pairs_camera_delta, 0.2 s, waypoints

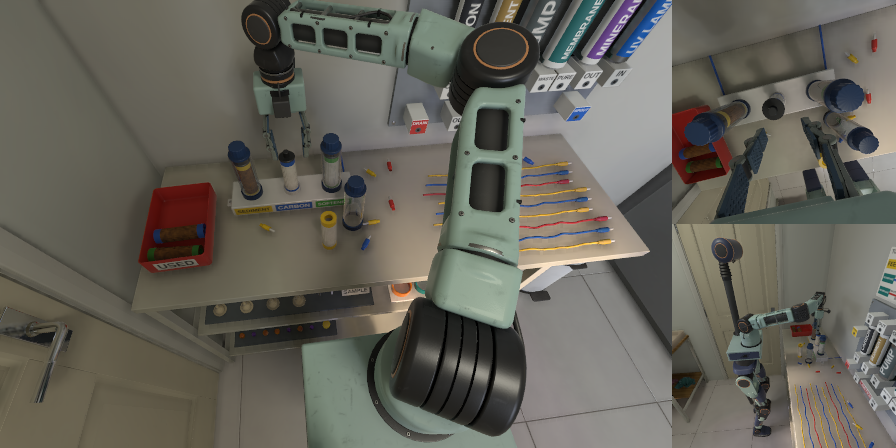R -110 -178 738, 0 54 84, 99 -12 8, 61. Base. Head -8 57. Camera 743, 0 -55 -84

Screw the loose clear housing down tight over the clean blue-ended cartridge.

position x=+40 y=+21 z=-23 rotation rx=+0.0 ry=-1.4 rz=-2.1 grip=+5 | base forward=+0 left=+0 turn_left=+0.0
